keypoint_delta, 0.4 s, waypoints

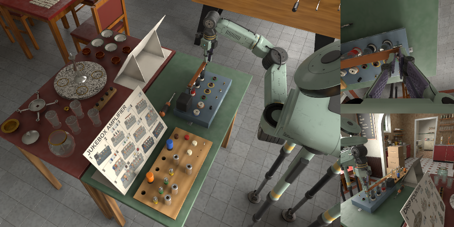R 188 1025 1169, -1 100 0, 66 0 75, 8. Base. Camera 1189, -1 79 61, 100 2 0

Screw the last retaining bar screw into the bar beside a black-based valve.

R500500502506500505496500494 B499500500
